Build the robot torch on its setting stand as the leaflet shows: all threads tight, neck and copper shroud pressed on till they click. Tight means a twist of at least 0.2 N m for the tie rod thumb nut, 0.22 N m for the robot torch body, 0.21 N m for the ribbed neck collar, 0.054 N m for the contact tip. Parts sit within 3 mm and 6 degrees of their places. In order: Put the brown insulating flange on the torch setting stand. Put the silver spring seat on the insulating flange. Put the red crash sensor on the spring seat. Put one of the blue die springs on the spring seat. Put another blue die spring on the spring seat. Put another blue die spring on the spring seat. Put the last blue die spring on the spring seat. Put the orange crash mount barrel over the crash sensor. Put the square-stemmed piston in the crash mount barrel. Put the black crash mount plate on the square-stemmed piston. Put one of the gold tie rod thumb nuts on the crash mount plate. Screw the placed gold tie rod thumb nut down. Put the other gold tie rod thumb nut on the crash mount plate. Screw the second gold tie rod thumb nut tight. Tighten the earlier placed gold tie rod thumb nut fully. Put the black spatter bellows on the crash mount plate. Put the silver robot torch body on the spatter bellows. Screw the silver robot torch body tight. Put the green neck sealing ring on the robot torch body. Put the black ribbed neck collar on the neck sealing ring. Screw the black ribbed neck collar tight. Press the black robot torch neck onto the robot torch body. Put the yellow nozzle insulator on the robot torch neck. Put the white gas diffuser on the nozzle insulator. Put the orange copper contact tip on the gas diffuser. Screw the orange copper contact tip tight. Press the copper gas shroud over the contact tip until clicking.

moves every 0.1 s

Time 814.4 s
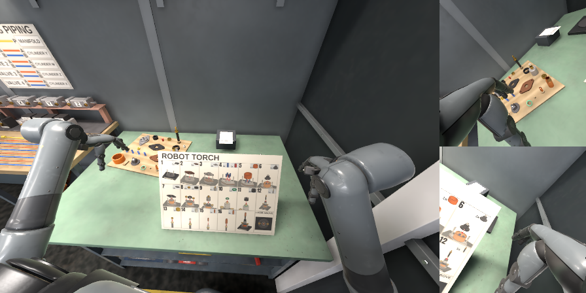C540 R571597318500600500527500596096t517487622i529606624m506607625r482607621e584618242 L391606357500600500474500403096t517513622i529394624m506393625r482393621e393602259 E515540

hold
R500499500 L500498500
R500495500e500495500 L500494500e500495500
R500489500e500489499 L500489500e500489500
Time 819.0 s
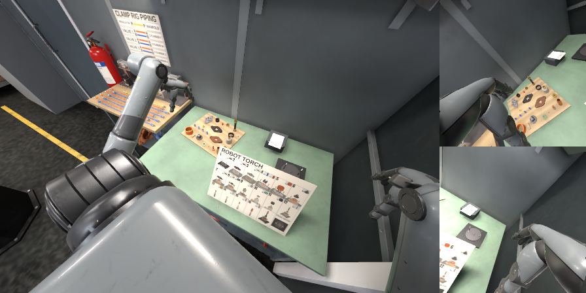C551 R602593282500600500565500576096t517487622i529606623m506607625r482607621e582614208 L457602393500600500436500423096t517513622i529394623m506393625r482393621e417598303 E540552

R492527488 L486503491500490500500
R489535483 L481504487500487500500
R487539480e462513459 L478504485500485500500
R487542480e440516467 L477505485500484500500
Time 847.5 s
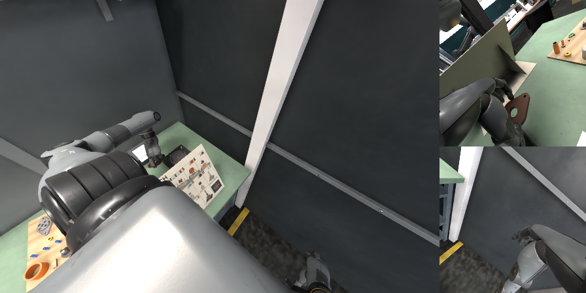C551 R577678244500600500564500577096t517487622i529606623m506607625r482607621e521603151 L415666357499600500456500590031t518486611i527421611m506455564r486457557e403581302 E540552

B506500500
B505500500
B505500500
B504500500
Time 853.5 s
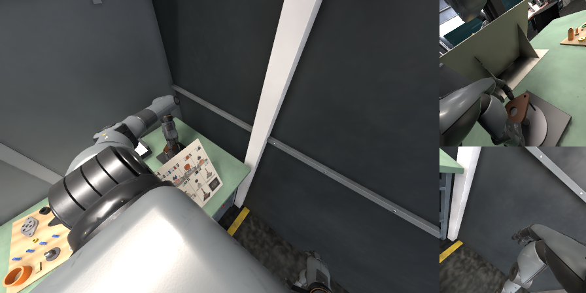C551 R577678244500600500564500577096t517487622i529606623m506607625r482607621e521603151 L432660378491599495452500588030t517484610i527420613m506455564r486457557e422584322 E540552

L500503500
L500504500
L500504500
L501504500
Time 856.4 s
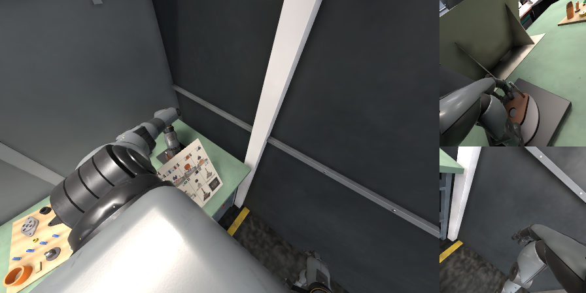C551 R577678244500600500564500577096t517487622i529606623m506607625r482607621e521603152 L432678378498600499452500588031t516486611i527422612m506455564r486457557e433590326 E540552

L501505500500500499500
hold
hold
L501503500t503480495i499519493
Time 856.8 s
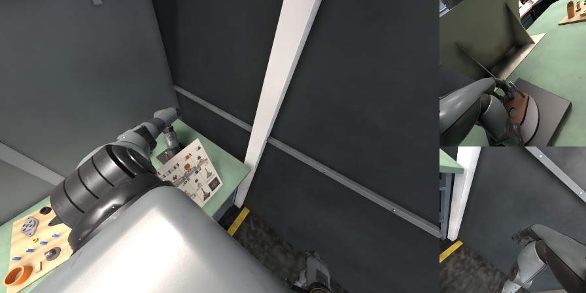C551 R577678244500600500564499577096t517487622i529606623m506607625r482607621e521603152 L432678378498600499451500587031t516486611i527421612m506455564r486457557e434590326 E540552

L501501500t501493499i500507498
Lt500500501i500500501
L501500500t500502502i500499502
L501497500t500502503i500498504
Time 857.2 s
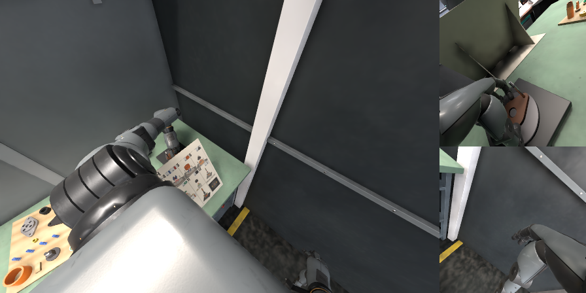C551 R577678244500600500564500577096t517487622i529606623m506607625r482607621e521603151 L432678378499600499452500588032t516486612i527421612m506455564r486457557e433590325 E540552

L501493500t500503504i500497505
L500488500t500503503i500497503m500501503r500501502
L500485500m500501505r500501505
L501482500t501502500i500499500m500500505r500501505
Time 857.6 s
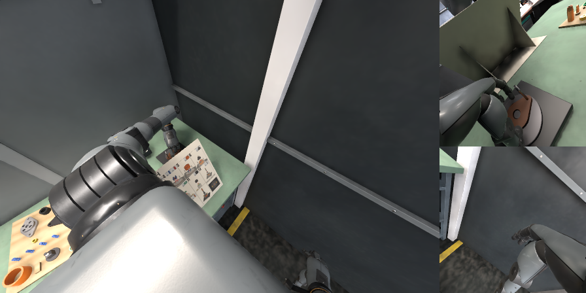C551 R577678244500600500564500577096t517487622i529606623m506607625r482607621e521603151 L432673378499600499452500588037t516490616i527418617m506456567r487458559e428589323 E540552

L500480500t501501500i500499500m500500506r500501505
L500479500t501501500m500500505r500501505
L501479500i500499500m500501504
L500482500m500500503
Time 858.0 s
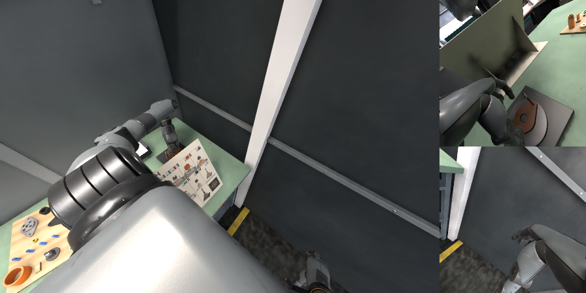C551 R577678244500600500564500577096t517487622i529606623m506607625r482607621e521603151 L432664378499600499452500588038t517491616i527417617m506456573r487460565e421586320 E540552

L500487500r500500501
L500493500m500500501
Lr500500501
hold
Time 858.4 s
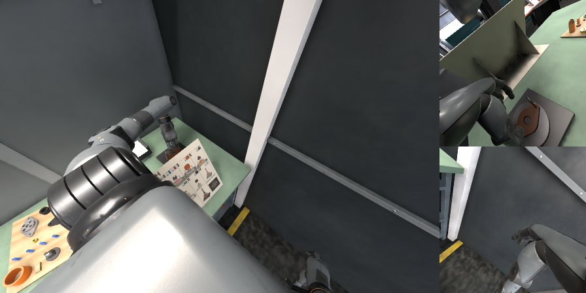C551 R577678244500600500564500577096t517487622i529606623m506607625r482607621e521603151 L432660378499600499452500588038t517491616i527416617m506456575r487460567e420585320 E540552

hold
B496500500
B484500500
B468500500
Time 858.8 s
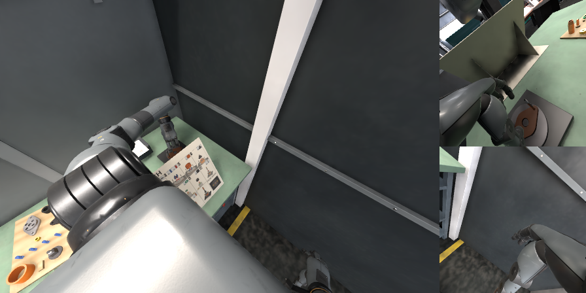C552 R576678243500600500564500577096t517487622i529606623m506607625r482607621e521603151 L432661377498600498452501588038t517491616i527416617m506456575r487460567e419585319 E540552

B456500500
B450500500
B451500500
B459500500
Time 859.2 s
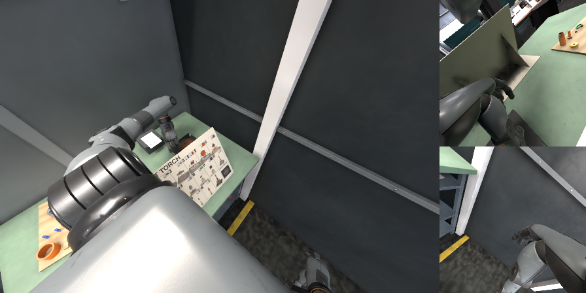C551 R577678245501600501564499577096t517487622i529606623m506607625r482607621e524603154 L433660379499600499452500588038t517491616i527416617m506456575r487460567e423585323 E540552

B473500500
B488500500
B490500502
B479500506
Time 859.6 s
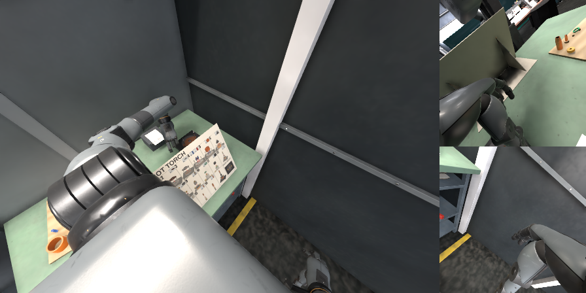C552 R576678243500600500564500577096t517487622i529606623m506607625r482607621e520603150 L432661377498600498452501588038t517491616i527416617m506456575r487460567e419585319 E540552

B464500511
B452499514
L495497494 B444499517
B441499517
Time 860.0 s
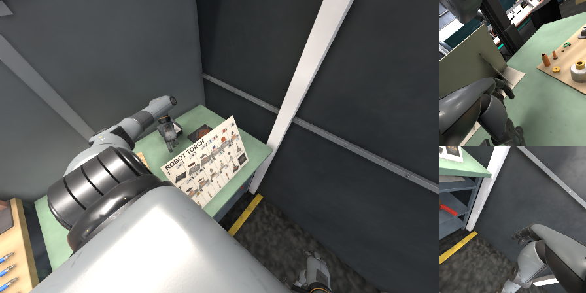C551 R577678244501600500564499577096t517487622i529606623m506607625r482607621e524603154 L433660378499600499452500588038t517491616i527416617m506456575r487460567e424585324 E540552

B444499515
B451499513
B461500510
B473500506
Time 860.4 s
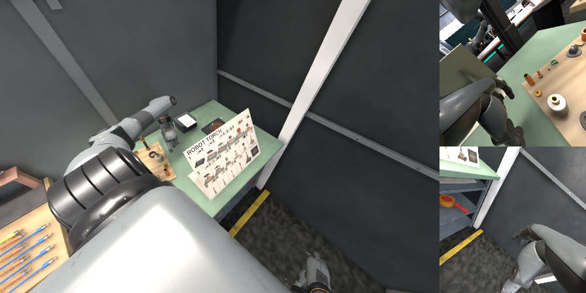C551 R577678244501600500564499577096t517487622i529606623m506607625r482607621e523603153 L433660378499600499452500588038t517491616i527416617m506456575r487460567e422585322 E540552

B487500503
B491500499
B482500493
B467500489
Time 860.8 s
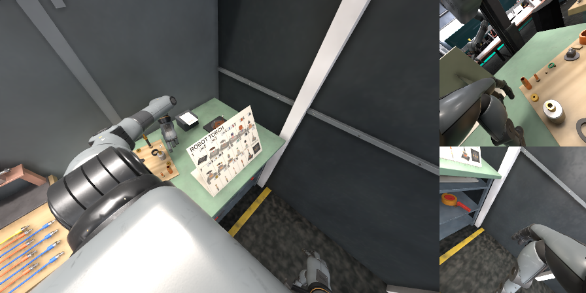C552 R576679243500600499564501577096t517487622i529606623m506607625r482607621e520603150 L432661377498600498452501588038t517491616i527416617m506456575r487460567e418585318 E540552

B454501485
B446501483
B442501482
B443501484
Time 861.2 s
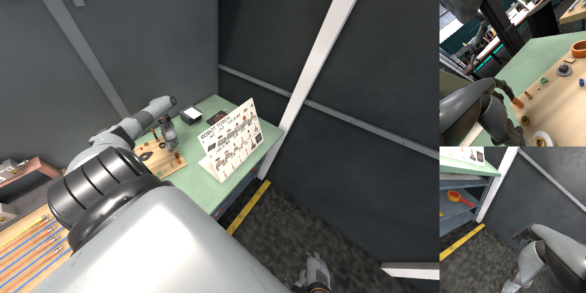C551 R577678244500600501564499577096t517487622i529606623m506607625r482607621e524603155 L433660379499600499452500588038t517491616i527416617m506456575r487460567e422585323 E540552

B448501484
B458501487
B471500492
B486500497
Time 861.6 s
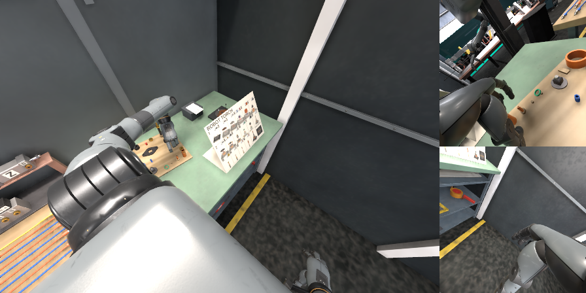C551 R577678244501600501564499577096t517487622i529606623m506607625r482607621e523603153 L433660379499600499452500588038t517491616i527416617m506456575r487460567e421585322 E540552

hold
hold
hold
hold
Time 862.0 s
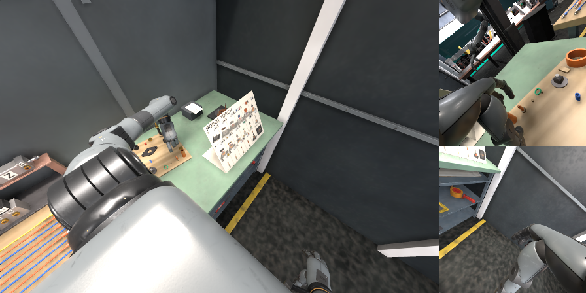C551 R577678243500600500564500577096t517487622i529606623m506607625r482607621e520603150 L432661378499600499452501588038t517491616i527416617m506456575r487460567e419585319 E540552

hold
L493498498500489500500t501497495i500504495
L487499500500477500500t501496493i500505493
L482500500500468500500t501496494i500504494
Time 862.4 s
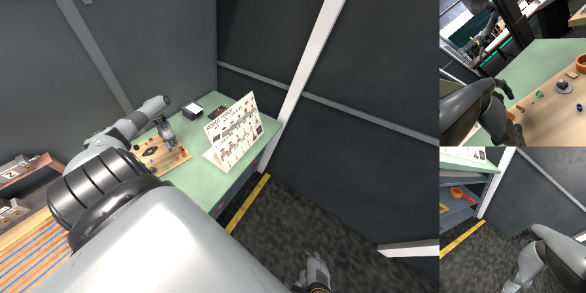C551 R577678244500600500564500577096t517487622i529606623m506607625r482607621e521603151 L429660378499600498433500574032t518487610i527421611m506456575r487460567e417585318 E540552

L479500499501463500500t500497500i500502500
L477499498501462499500t500490499i499509498m500500498r500500498
L477499497501461499500t500497499i500503499m500500499r500500499
L478500498500461500500t500493498i499506497m500500498r500500498
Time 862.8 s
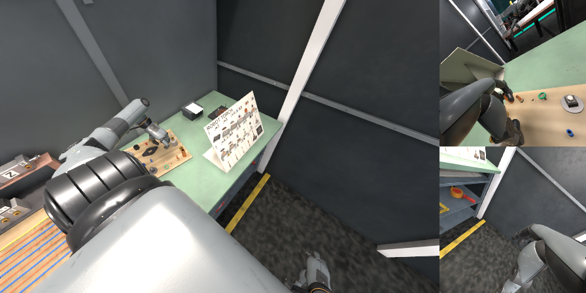C551 R577678244500600500564500577096t517487622i529606623m506607625r482607621e521603151 L419660377500600498403500524023t518481609i526427609m506456574r487460566e408585307 E540552

L478500499500461500500t500504499i501496500m500500501r500500501
L478501499501461500500e479497465
L478501498501461500500e482499462
L479501498501462500500i500498500e486500464
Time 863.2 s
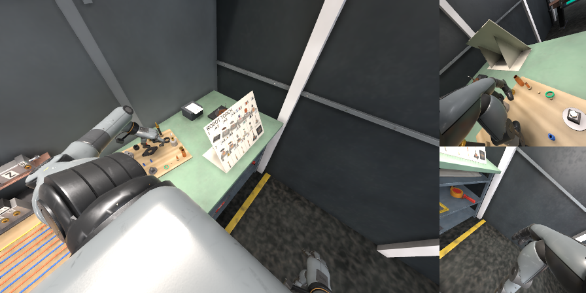C551 R577678244500600500564500577096t517487622i529606623m506607625r482607621e521603151 L409660377501600498406500465028t518484608i527423609m506456575r487460566e400585292 E540552

L479501498501463500500e488499465
L480501499501465500500e490498468
L481502499501466500500e492497471
L482502499501467500500
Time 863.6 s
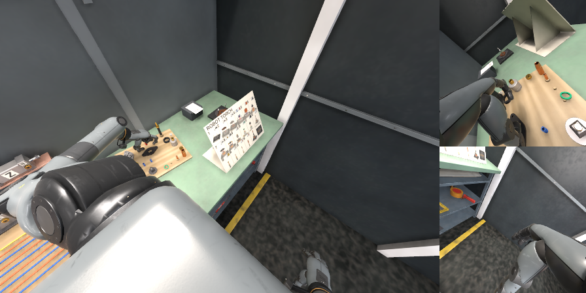C551 R577678244500600500564500577096t517487622i529606623m506607625r482607621e521603151 L400661377501600499437500422029t518485608i527423609m506456575r487460566e395583279 E540552

L483502498501469500500
L485502498500473501500
L487501499500476501500
L489502499501477500500
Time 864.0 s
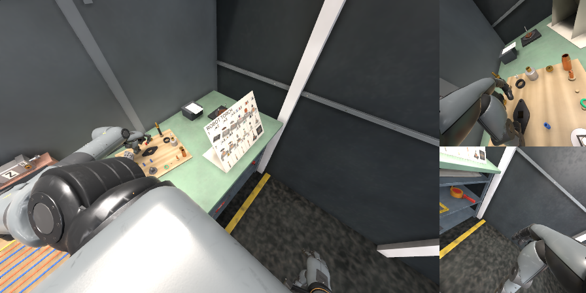C551 R577678244500600500564500577096t517487622i529606623m506607625r482607621e521603151 L394661376501600500473500404029t518485608i527423609m506456575r487460566e393582271 E540552

L489502499501477500500
L487502499500476501500
L486502499500474500500
L483503499500469500500
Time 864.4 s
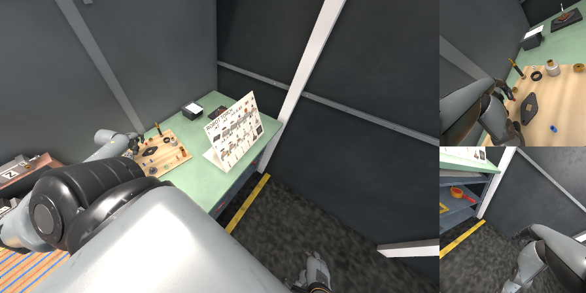C551 R577678244500600500564500577096t517487622i529606623m506607625r482607621e521603151 L387662376502600501512500401029t518485608i527423609m506456575r487460566e397589266 E540552

L480504499500463501500
L478504499500461501500
L478504498499461501500
L479505498499460500500
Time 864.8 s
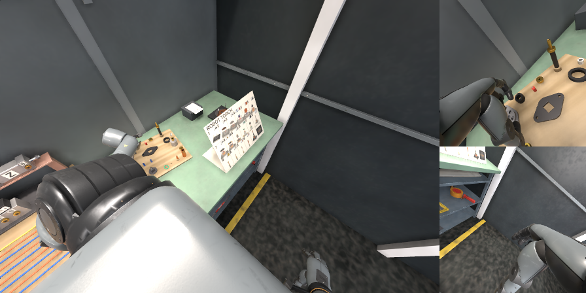C551 R577678244500600500564500577096t517487622i529606623m506607625r482607621e521603151 L378663375501600501564500424029t518485608i527423609m506456575r487460566e409603267 E540552

L479506499500460500500
L479507499499461501500
L479508499499461501500
L480508499499463501500e513503537
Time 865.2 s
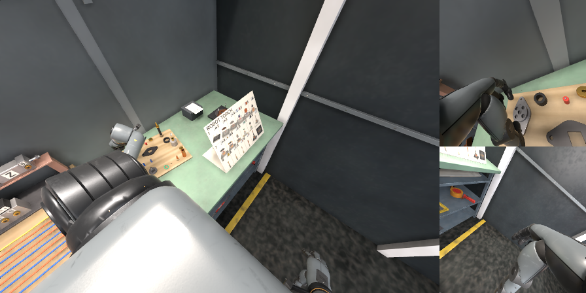C551 R577678244500600500564500577096t517487622i529606623m506607625r482607621e521603151 L368666375501600501596500473029t518485608i527423609m506456575r487460566e418610279 E540552

L483510499499467500500
L487511499499475500500
L492511499499484500500
L496506500499493501500
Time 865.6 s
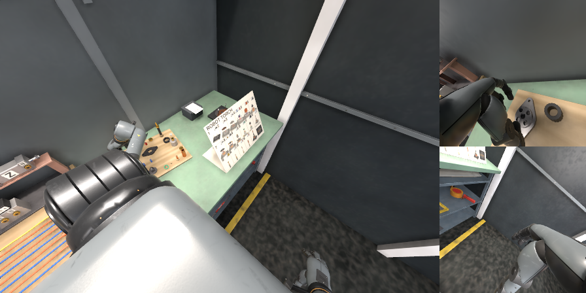C551 R577678244500600500564500577096t517487622i529606623m506607625r482607621e521603151 L363670374501600501600499505029t518485608i527423609m506456575r487460566e422609291 E540552

L500502500
L500500500500500500500
hold
hold
hold
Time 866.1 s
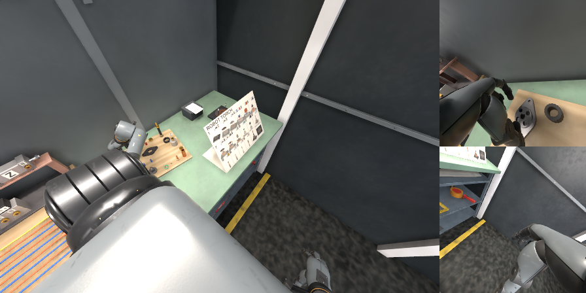C551 R577678244500600500564500577096t517487622i529606623m506607625r482607621e521603151 L363671375500600500600500505029t518485608i527423609m506456575r487460566e422609293 E540552

L501509500
L501517500
L501518500
L501515501
